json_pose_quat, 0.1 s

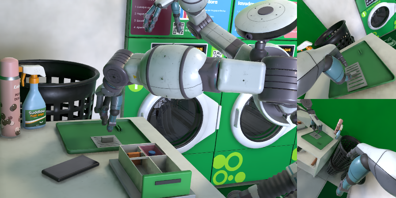R 555 -161 332, -1 0 -100, 90 43 -1, 119, tips 21 -14 152, 30 130 154, 6 130 155. L 717 360 74, 3 -5 -100, -50 86 -6, 14, tips 21 -34 153, 23 -82 155, 9 -54 92. Camera 562 1647 550, 2 -96 -28, -100 -4 7
{"right": {"position": [0.555, -0.161, 0.332], "rotation": [0.002, -0.532, -0.847, 0.002], "gripper": 0.119, "thumb": [0.021, -0.014, 0.152], "index": [0.030, 0.130, 0.154], "middle": [0.006, 0.130, 0.155]}, "left": {"position": [0.717, 0.360, 0.074], "rotation": [0.011, -0.261, 0.965, -0.027], "gripper": 0.014, "thumb": [0.021, -0.034, 0.153], "index": [0.023, -0.082, 0.155], "middle": [0.009, -0.054, 0.092]}}

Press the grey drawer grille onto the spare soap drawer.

{"left": {"position": [0.717, 0.360, 0.058], "rotation": [0.014, -0.261, 0.965, -0.031], "thumb": [0.022, -0.034, 0.153], "middle": [0.009, -0.054, 0.093]}}
